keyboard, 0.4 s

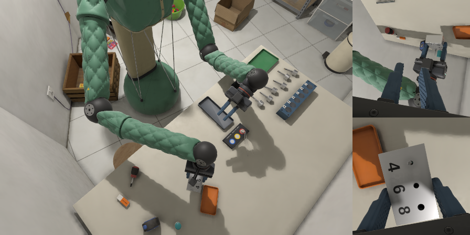R 100 935 145, -6 97 -25, -97 0 23, 60. L 214 817 388, -65 46 -60, 68 0 -74, 24. Camera 1021, 1 91 42, 100 -1 0

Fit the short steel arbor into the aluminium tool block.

R> d7 f2 s7 x10
